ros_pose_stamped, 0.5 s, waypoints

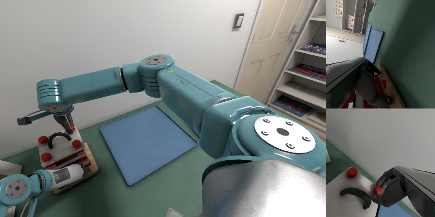R 641 -259 145, 0 0 -100, 88 -48 0, 25, tips 16 27 124, 24 67 125, 7 68 125. L 540 -167 23, 47 -22 -86, 40 92 -1, 47, tips 10 -4 123, 13 -89 125, 6 -43 73. Base. Head -59 37. Camera 118 -74 559, 41 -68 -60, -86 -52 0
right_pose: {position: {x: 0.6415, y: -0.2586, z: 0.1446}, orientation: {x: -0.859, y: -0.512, z: 0.000, w: 0.001}}
right_gripper: {position: 0.0251}
right_thumb: {thumb_x: 0.0157, thumb_y: 0.0272, thumb_z: 0.1242}
right_index: {index_x: 0.0239, index_y: 0.0670, index_z: 0.1251}
right_middle: {middle_x: 0.0065, middle_y: 0.0676, middle_z: 0.1251}
left_pose: {position: {x: 0.5405, y: -0.1674, z: 0.0232}, orientation: {x: 0.193, y: 0.944, z: -0.061, w: 0.259}}
left_gripper: {position: 0.0470}
left_thumb: {thumb_x: 0.0105, thumb_y: -0.0044, thumb_z: 0.1235}
left_index: {index_x: 0.0126, index_y: -0.0894, index_z: 0.1253}
left_middle: {middle_x: 0.0064, middle_y: -0.0433, middle_z: 0.0729}
base: {forward: 0.0000, left: 0.0000, turn_left: 0.000}
head: {pan: -1.028, tilt: 0.649}

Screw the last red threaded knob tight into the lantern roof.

right_pose: {position: {x: 0.6416, y: -0.2607, z: 0.1429}, orientation: {x: -0.537, y: -0.844, z: -0.001, w: 0.003}}
right_gripper: {position: 0.0267}
right_thumb: {thumb_x: 0.0158, thumb_y: 0.0265, thumb_z: 0.1242}
right_index: {index_x: 0.0240, index_y: 0.0668, index_z: 0.1249}
right_middle: {middle_x: 0.0065, middle_y: 0.0680, middle_z: 0.1251}
left_pose: {position: {x: 0.5391, y: -0.1647, z: 0.0138}, orientation: {x: 0.196, y: 0.946, z: -0.055, w: 0.253}}
left_gripper: {position: 0.0454}
left_thumb: {thumb_x: 0.0155, thumb_y: -0.0052, thumb_z: 0.1240}
left_index: {index_x: 0.0154, index_y: -0.0875, index_z: 0.1256}
left_middle: {middle_x: 0.0064, middle_y: -0.0434, middle_z: 0.0724}
base: {forward: -0.0001, left: -0.0001, turn_left: 0.000}
head: {pan: -1.025, tilt: 0.649}
